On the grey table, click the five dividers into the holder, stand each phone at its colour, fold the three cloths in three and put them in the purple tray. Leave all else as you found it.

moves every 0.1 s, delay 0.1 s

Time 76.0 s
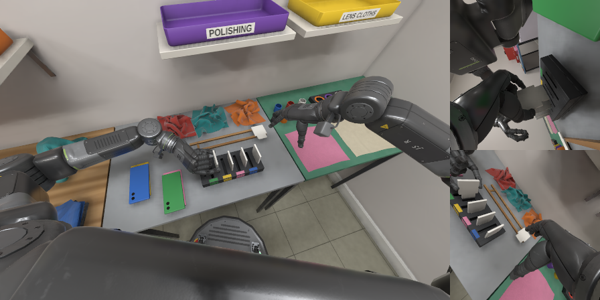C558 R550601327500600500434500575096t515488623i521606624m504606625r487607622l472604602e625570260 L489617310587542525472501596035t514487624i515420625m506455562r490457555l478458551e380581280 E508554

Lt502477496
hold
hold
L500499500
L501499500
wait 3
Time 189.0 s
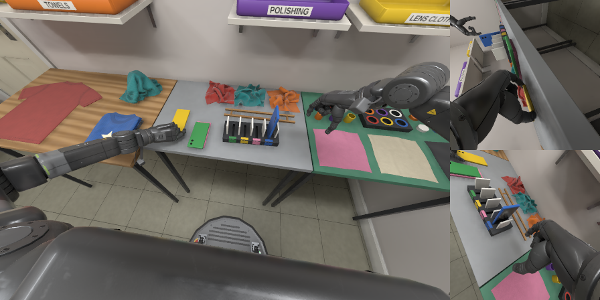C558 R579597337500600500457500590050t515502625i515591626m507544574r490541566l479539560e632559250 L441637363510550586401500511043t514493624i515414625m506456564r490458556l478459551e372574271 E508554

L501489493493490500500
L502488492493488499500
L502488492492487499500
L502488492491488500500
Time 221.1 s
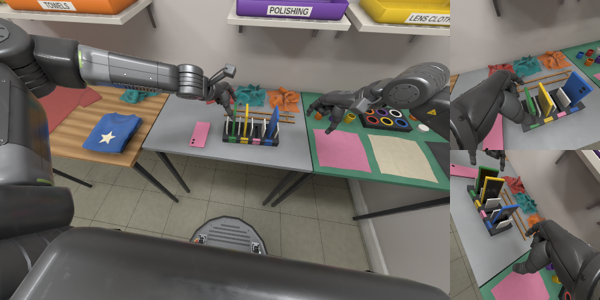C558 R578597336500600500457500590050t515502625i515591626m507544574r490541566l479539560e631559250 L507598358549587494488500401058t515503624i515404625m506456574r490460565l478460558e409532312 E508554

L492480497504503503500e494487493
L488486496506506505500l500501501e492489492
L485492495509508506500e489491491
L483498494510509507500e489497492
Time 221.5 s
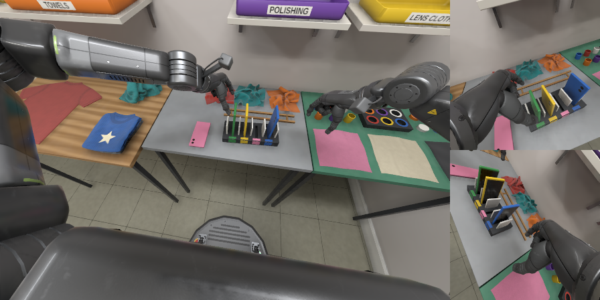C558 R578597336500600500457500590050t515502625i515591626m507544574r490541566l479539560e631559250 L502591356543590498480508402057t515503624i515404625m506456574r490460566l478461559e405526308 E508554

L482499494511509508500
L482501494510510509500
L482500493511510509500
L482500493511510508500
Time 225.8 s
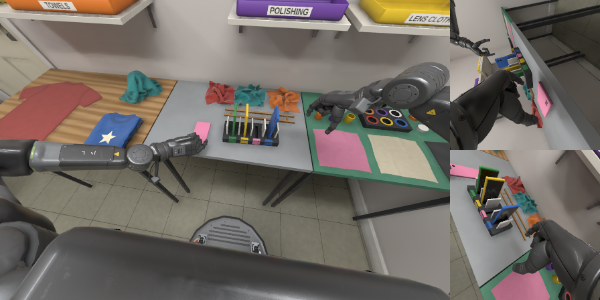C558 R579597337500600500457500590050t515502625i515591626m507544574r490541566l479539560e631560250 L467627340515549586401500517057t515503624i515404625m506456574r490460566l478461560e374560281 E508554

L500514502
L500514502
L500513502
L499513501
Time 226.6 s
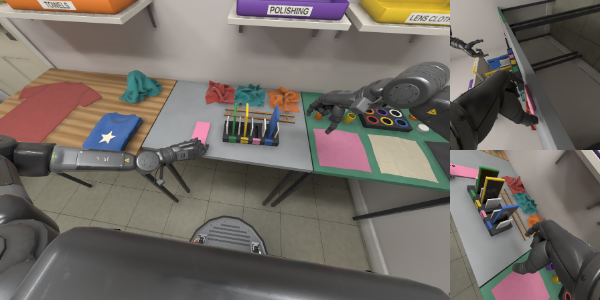C558 R578597337500600500457500590050t515502625i515591626m507544574r490541566l479539560e631560250 L467637341515549586401500517057t515503624i515404625m506456574r490460566l478461560e377565284 E508554

L500501499
hold
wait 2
Lt501495500i500505500
hold
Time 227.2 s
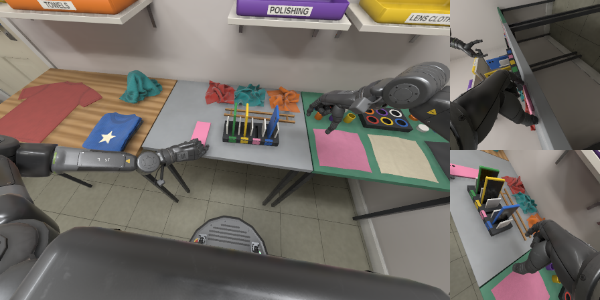C558 R579597337500600500457500590050t515502625i515591626m507544574r490541566l479539560e631560250 L467638341515549586401500517057t514503624i515404625m506456574r490460566l478461560e377566285 E508554

Lt500495500i500505500
Lt500495500i500505500
Lt500495500i500505500
Lt500495500i500505500
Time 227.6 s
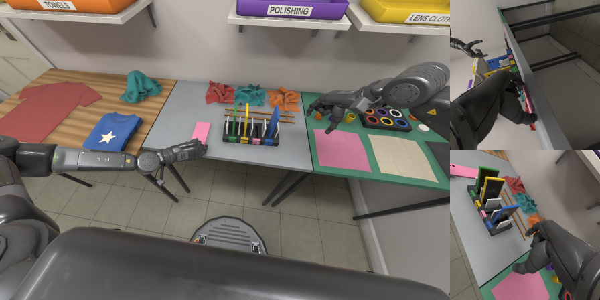C558 R578597337500600500457500590050t515502625i515591626m507544574r490541566l479539560e631560250 L467637341515549586401500517046t514496624i515412625m506456574r490460566l478461560e377566285 E508554

Lt500495500i500501500
Lt501491500i501509500m500500499r500500499l501500499
Lt501481499i501519499m500500497r500500497l501500497
Lt502473498i502528497
Lm500500497r500500497l501500497
Lt502472496i502528496m500500497r500500497l501499497
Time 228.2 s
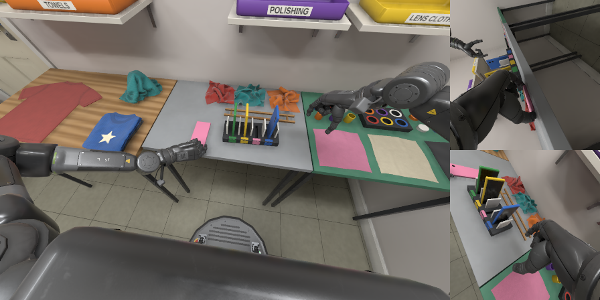C558 R578597337500600500457500590050t515502625i515591626m507544574r490541566l479539560e631560250 L467637341515549586401500517043t514493624i515414625m506456572r490460563l479461557e377566284 E508554

Lt502472496m500500497
Lm500500497r500500497l500500498
Lm500500497r500499497l500500498
hold
Lm500500497r500499498l500499498
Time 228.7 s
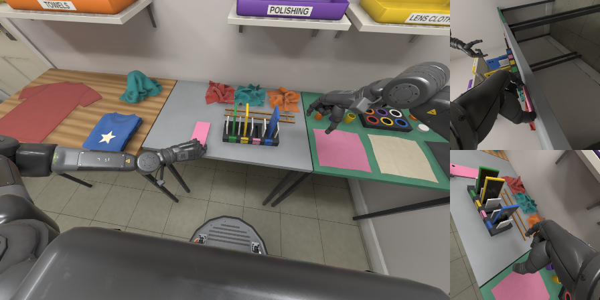C558 R578597337500600500457500590050t515502625i515591626m507544574r490541566l479539560e631560250 L467638341515549586401500517043t514493624i515414625m506456567r490460559l479461554e377566284 E508554

hold
hold
L500495500498499500500m500499498r500499499l500499499
L501492501496497500500
L501489501494495500500
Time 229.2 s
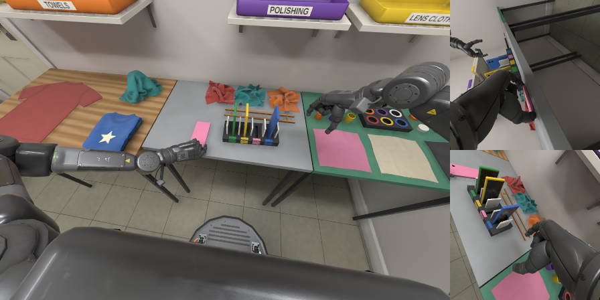C558 R579597337500600500457500590050t515502625i515591626m507544574r490541566l479539560e631560250 L467637341514550586401500516043t514493624i515414625m506456564r490459557l478459552e377565285 E508554

L502488501492493501500r499499499
L502486502491491501500
L503485502490490501500
L503485502488490500500e506483510
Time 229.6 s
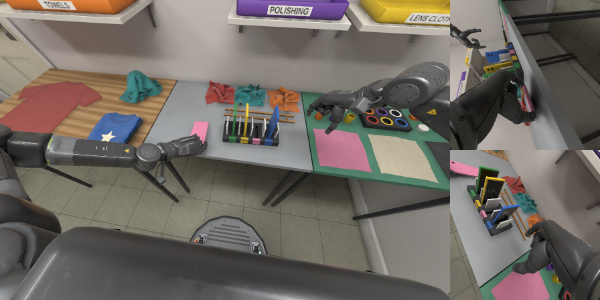C558 R579597337500600500457500590050t515502625i515591626m507544574r490541566l479539560e631560250 L468633342505559581400501506043t514493624i515414625m506455563r490458556l478459551e378559288 E508554

L502484502488491500500e505485507
L502483503488492499500e504484506
L502483503487492498500e505483506
L503483503486493498500e504482505
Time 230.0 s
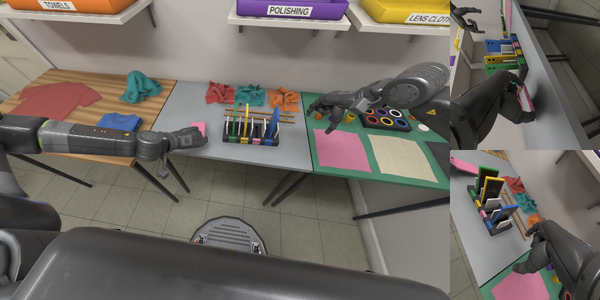C558 R579597337500600500457500590050t515502625i515591626m507544574r490541566l479539560e631560250 L468627342495572569400500493043t515493624i515414625m506455563r489458556l478459551e381552292 E508554

L503482503486493498500e507482506
L503483504487493498500e507483506
L503484504487493498500e506486505
L503484505488492497500e505488504
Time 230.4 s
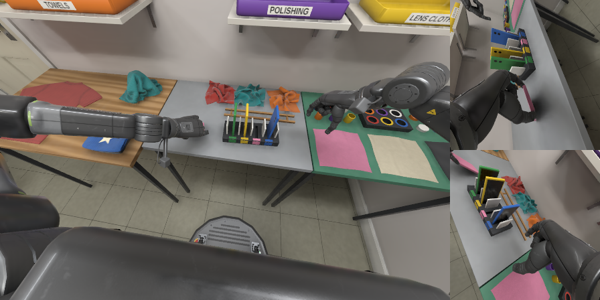C558 R578597337500600500457500590050t515502625i515591626m507544574r490541566l479539560e631560250 L469620344491584553402500482043t515493624i514414625m506455563r489458556l478459551e383544294 E508554

L503484504488492496500e504490503
L503485504488492496500e504493503
L503485505488491496500e505493504
L503485505488491496500
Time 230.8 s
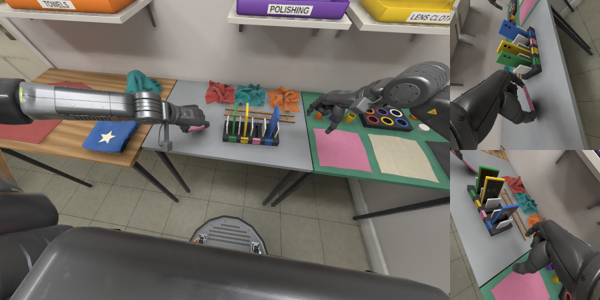C558 R578597336500600500457500590050t515502625i515591626m507544574r490541566l479539560e631559250 L471613345490594533405501470043t515493624i514414625m506455563r489458556l478459551e385539296 E508554

L503485505489492496500
L503484505489491496500
L503483505490491495500
L503482506491491494500t500472496i503528496r500499500
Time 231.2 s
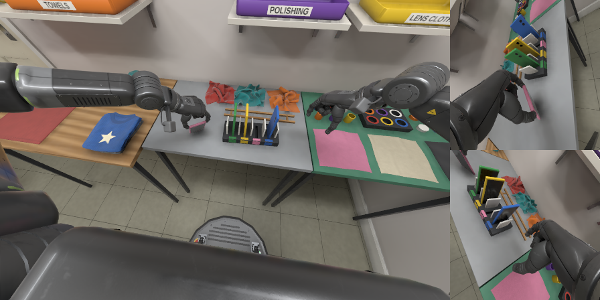C558 R578597337500600500457500590050t515502625i515591626m507544574r490541566l479539560e631560250 L473608347493599515410500457043t515493624i514414625m506455563r489458556l478459551e388535297 E508554

L502482506491490494500
L502482506491490494500
L502482506491490494500
L503481506491490494500
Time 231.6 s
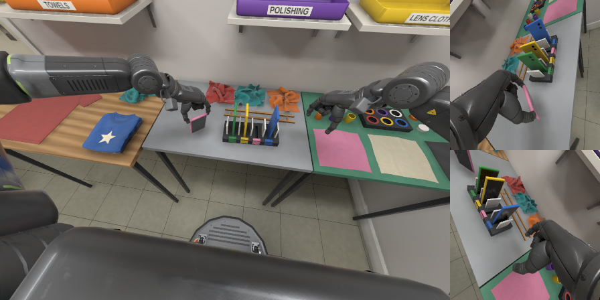C558 R578597337500600500457500590050t515502625i515591626m507544574r490541566l479539560e631560250 L474601350501600501417501444043t513493624i515414625m506455563r490457556l478459551e388534298 E508554

L503480505492490494500e502493500
L503479504494490494500e502491499
L504478503495489494500t503473497
L504476503496488494500
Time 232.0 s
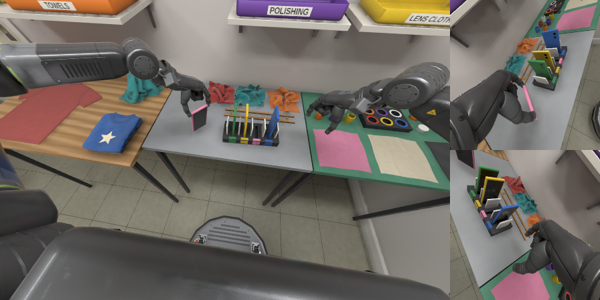C558 R578597337500600500457500590050t515502625i515591626m507544574r490541566l479539560e631560250 L476594352509599491425501434043t513493624i515414625m506455563r490457556l478459551e389532297 E508554

L505475502497488494500
L505474501497488495500
L504477501497489495500
L502485501499494497500
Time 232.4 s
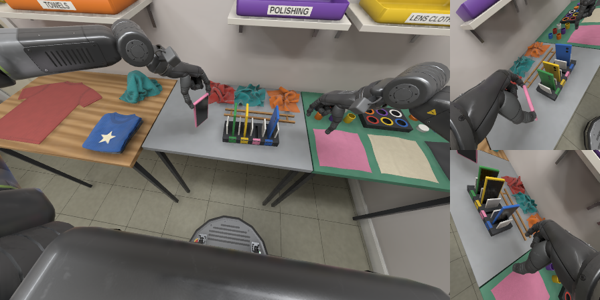C558 R578597336500600500457500590050t515502625i515591626m507544574r490541566l479539560e631560250 L479582353521597488440503420043t514493624i515414625m506455563r490457556l478459551e389528296 E508554

L500494500500498499500
L500498499
hold
L500497499500499500500
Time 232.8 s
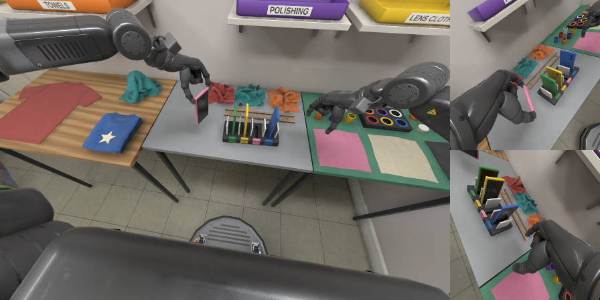C558 R578597337500600500457500590050t515502625i515591626m507544574r490541566l479539560e631560250 L479580353523597488443503418043t514493624i515414625m506455563r490457556l478459551e389527296 E508554

L501488500499495498500
L503479500498491495500e501489496
L505475501497489494500
L505475501497488494500
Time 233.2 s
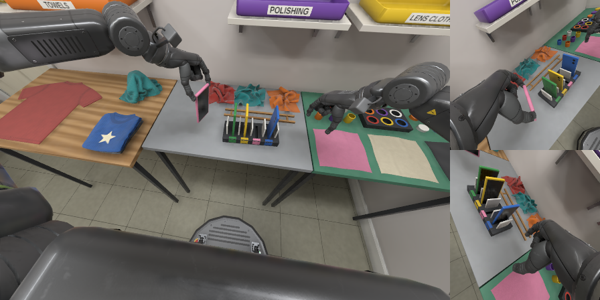C558 R578597336500600500457500590050t515502625i515591626m507544574r490541566l479539560e631560250 L481574354529595488451504413043t514493624i515414625m506455563r490457556l478459551e389524294 E508554

L505475501497488494500
L506476501497488495500
L508479501497490495500
L512483500498492496500
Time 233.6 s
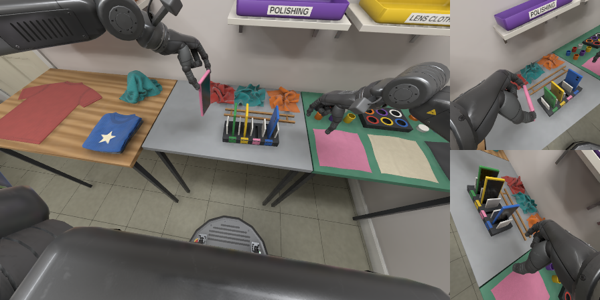C558 R579597337500600500457500590050t515502625i515591626m507544574r490541566l479539560e631560250 L483566354537592489466503406043t514493624i515414625m506455563r490457556l478459551e390521294 E508554

L517489500499494497500
L521494499499496498500t503472497e516487507
L523497499500497499500
L524498499500498499500
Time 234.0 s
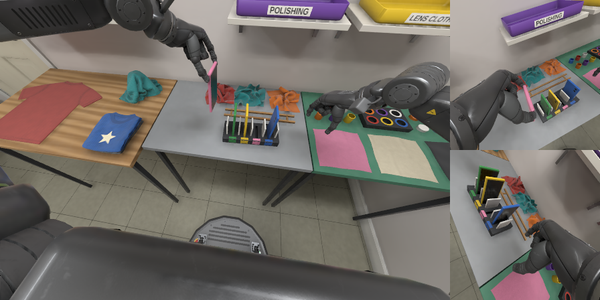C558 R578597337500600500457500590050t515502625i515591626m507544574r490541566l479539560e631560250 L492561355543590491475502403043t514493624i515414625m506455563r490457556l478459551e397515297 E508554

L524499499500498499500
L524499499500498499500
L524498499500498499500
L524498499499498498500
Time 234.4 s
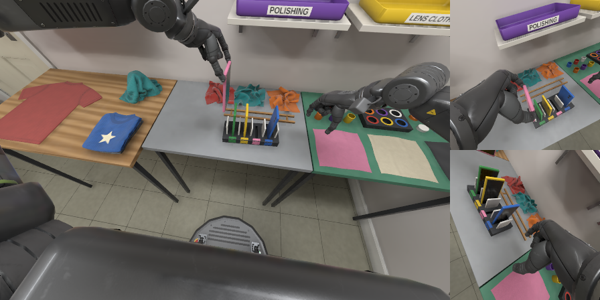C558 R578597337500600500457500590050t515502625i515591626m507544574r490541566l479539560e631560250 L501561355544590492478502402043t514493624i515414625m506455563r490457556l478459551e403513300 E508554

L524498499499498498500e522492508
L523499499500498499500e523490506
L523498499500497499500
L523499499
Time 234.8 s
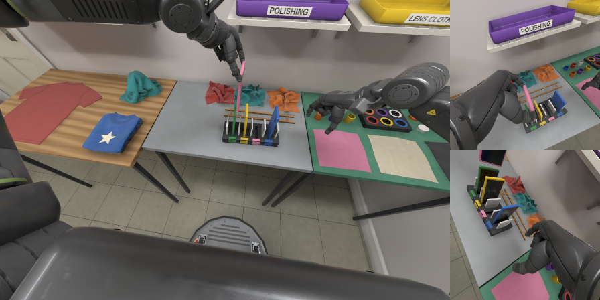C558 R578597337500600500457500590050t515502625i515591626m507544574r490541566l479539560e631560250 L513561355546589492481501402043t514493624i515414625m506455563r490457556l478459551e415509304 E508554

L523498499500498499500
L524499500500498498500
L524499499500498498500
L523499499500498499500
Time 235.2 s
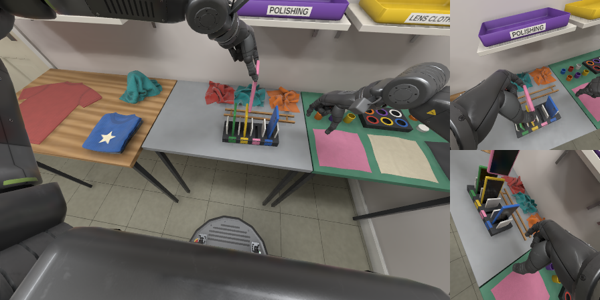C558 R578597337500600500457500590050t515502625i515591626m507544574r490541566l479539560e631560250 L523561355547588493484500401043t514493624i515414625m506455563r490457556l478459551e422508306 E508554

L519500499499498499500e522496503
L515504499499498499500
L508511499
L502518499
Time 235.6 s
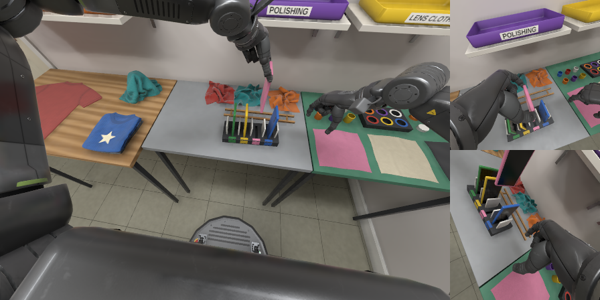C558 R578597336500600500457500590050t515502625i515591626m507544574r490541566l479539560e631560250 L532562355548587493487499401043t514493624i515414625m506455563r490457556l478459551e431507308 E508554

L498521500
L498522499
L498522499
L499519498e505506504
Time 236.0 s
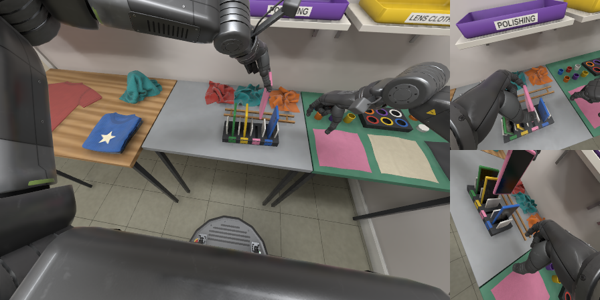C558 R578597336500600500457500590050t515502625i515591626m507544574r490541566l479539560e631560250 L533573355549587493487499401043t514493624i515414625m506455563r490457556l478459551e432512311 E508554

L499515499
L499510499
L498505499
hold
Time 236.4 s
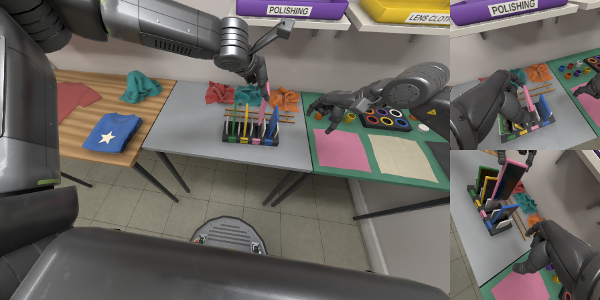C558 R578597336500600500457500590050t515502625i515591626m507544574r490541566l479539560e631560250 L533579355549587493487499401043t514493624i515414625m506455563r490457556l478459551e433513312 E508554

hold
Lt504472496
hold
hold
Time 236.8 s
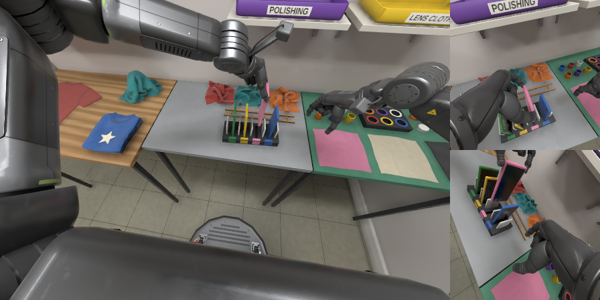C558 R578597336500600500457500590050t515502625i515591626m507544574r490541566l479539560e631560250 L533579355549587493487499401043t515493624i515414625m506455563r490457556l478459551e433514312 E508554

hold
L498498499
hold
Lt501472496
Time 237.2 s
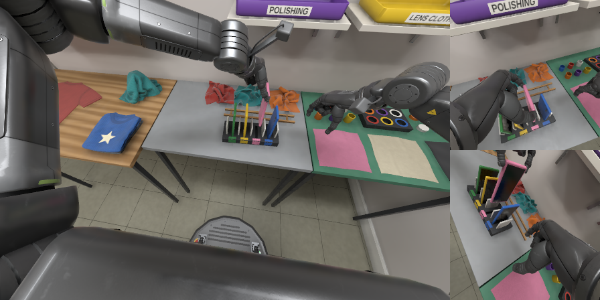C558 R578597336500600500457500590050t515502625i515591626m507544574r490541566l479539560e631560250 L532579355549587493487499401043t516493624i515414625m506455563r490457556l478459551e433514312 E508554

hold
hold
L498501499
L498505499
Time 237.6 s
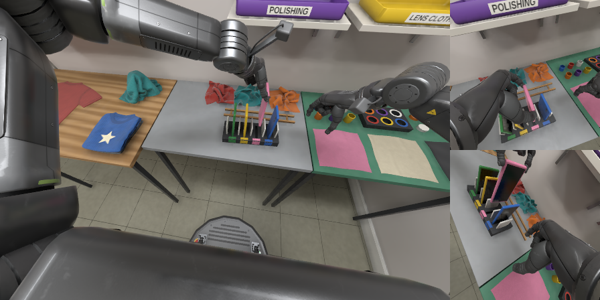C558 R578597336500600500457500590050t515502625i515591626m507544574r490541566l479539560e631560250 L532579355549587493487499401043t516493624i515414625m506455563r490457556l478459551e433514312 E508554

L499510499
L499512499
L499514499
L499515499
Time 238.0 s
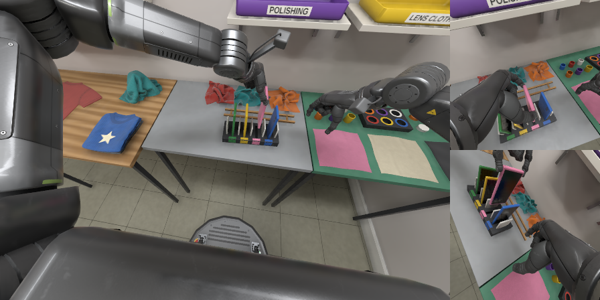C558 R578597336500600500457500590050t515502625i515591626m507544574r490541566l479539560e631560250 L532583355549587493487499401043t516493624i515414625m506455563r490457556l478459551e433516313 E508554

L499516499500501500500e504508504
L499516499e503509504
L499514499t500473496e503509504
L499513499e501510504
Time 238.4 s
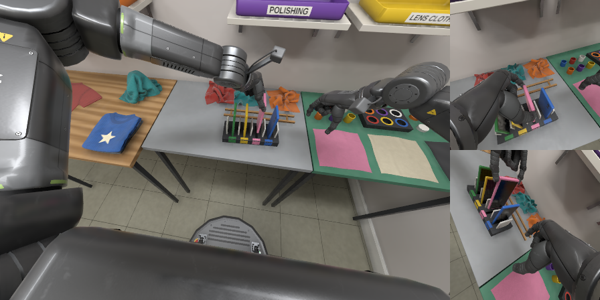C558 R578597336500600500457500590050t515502625i515591626m507544574r490541566l479539560e631560250 L532591355548587493486499401043t516493624i515414625m506455563r490457556l478459551e434520315 E508554

L499509499e500508503
L498507499e502505502
L498503500t503472497
hold
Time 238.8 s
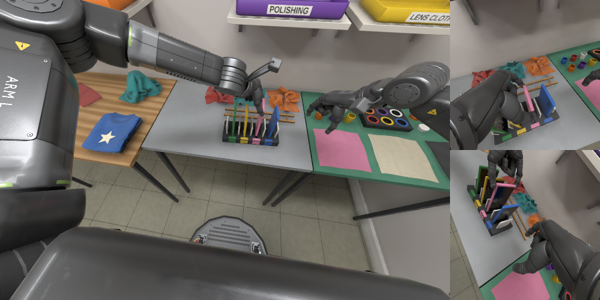C558 R578597336500600500457500590050t515502625i515591626m507544574r490541566l479539560e631560250 L532596355548587493486499401043t514493624i515414625m506455563r490457556l478459551e435523316 E508554

hold
L499498499
hold
L501498498500498499500
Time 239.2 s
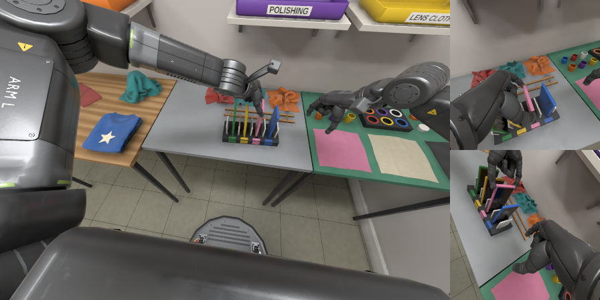C558 R578597336500600500457500590050t515502625i515591626m507544574r490541566l479539560e631560250 L532596355548587493486499401043t514493624i515414625m506455563r490457556l478459551e435524317 E508554

L502498497501497499500
hold
L500499498
hold
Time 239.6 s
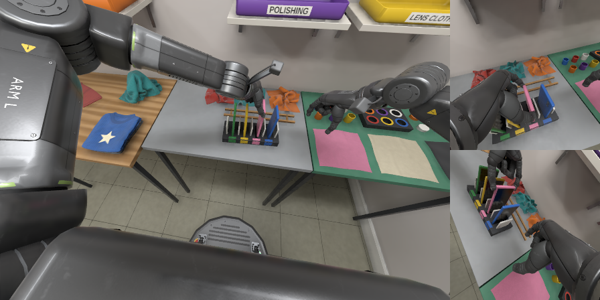C558 R578597336500600500457500590050t515502625i515591626m507544574r490541566l479539560e631560250 L533596354549587495489500401043t514493624i515414625m506455563r490457556l478459551e435524317 E508554

L499499499
hold
hold
L497499499
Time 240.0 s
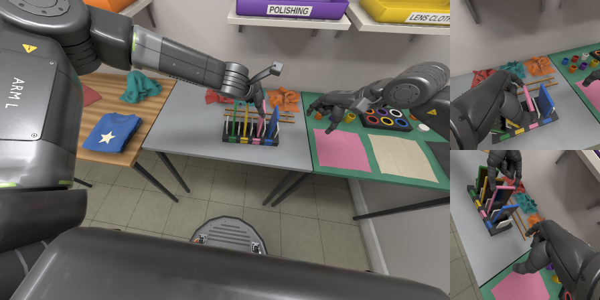C558 R578597336500600500457500590050t515502625i515591626m507544574r490541566l479539560e631560250 L533597354549587495489500401043t514493624i515414625m506455563r490457556l478459551e435524317 E508554

L495499499
L495499499
hold
hold
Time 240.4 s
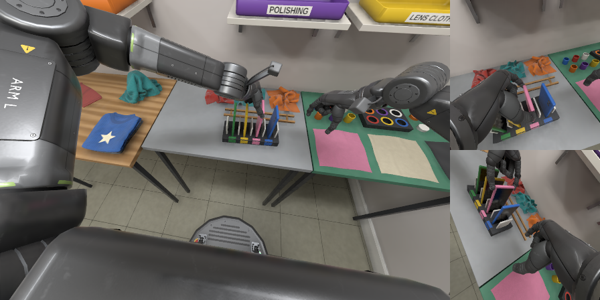C558 R578597336500600500457500590050t515502625i515591626m507544574r490541566l479539560e631560250 L532597354549587495489500401043t514493624i515414625m506455563r490457556l478459551e434525317 E508554

L499499499
hold
hold
hold
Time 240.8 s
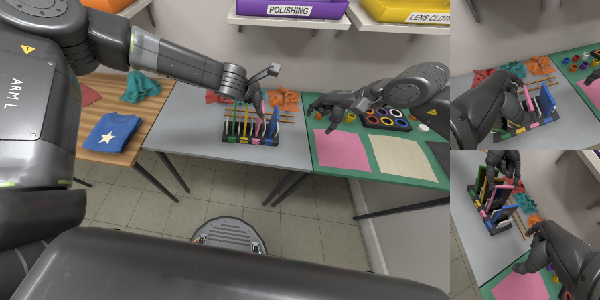C558 R578597336500600500457500590050t515502625i515591626m507544574r490541566l479539560e631560250 L532597354549587495489500401043t514493624i515414625m506455563r490457556l478459551e434525317 E508554

hold
Lt504472496
L500499499
hold
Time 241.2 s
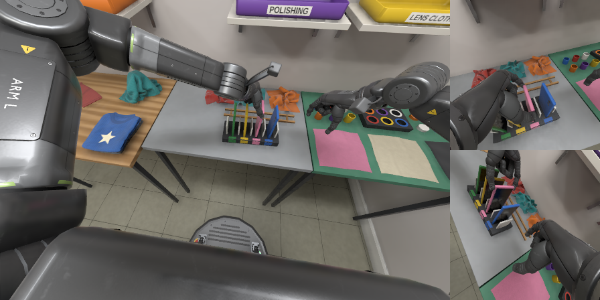C558 R578597336500600500457500590050t515502625i515591626m507544574r490541566l479539560e631560250 L532597354549587495489500401043t515493624i515414625m506455563r490457556l478459551e434525317 E508554

hold
hold
L499500499
hold
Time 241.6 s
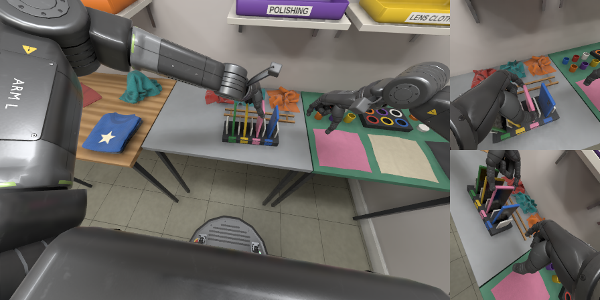C558 R578597336500600500457500590050t515502625i515591626m507544574r490541566l479539560e631560250 L533597354549587495489500401043t516493624i515414625m506455563r490457556l478459551e435525317 E508554

L499501499
L499501499
Lt501473496
hold
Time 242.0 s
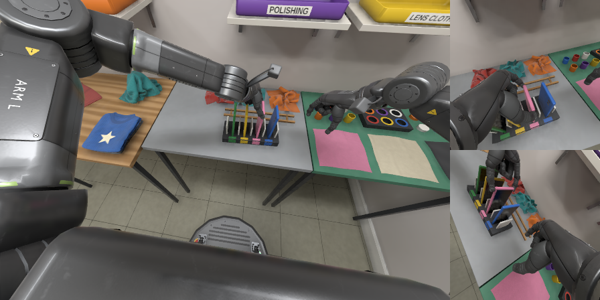C558 R578597336500600500457500590050t515502625i515591626m507544574r490541566l479539560e631560250 L533598354549587495489500401043t516493624i515414625m506455563r490457556l478459551e435526317 E508554

hold
L499500500
L499501500
L499502499500500501500
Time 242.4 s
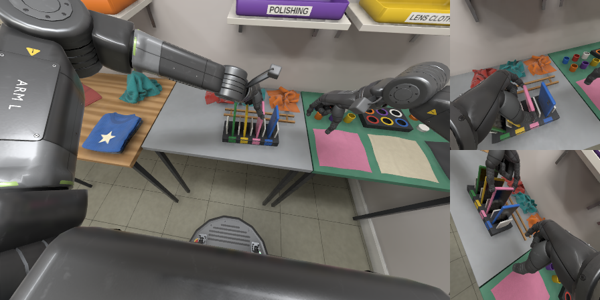C558 R578597336500600500457500590050t515502625i515591626m507544574r490541566l479539560e631560250 L533598354549587495489500401043t515493624i515414625m506455563r490457556l478459551e435526317 E508554

L499502499500500502500
L499501499500500504500
L500501499501500506500
L501501499501500508500
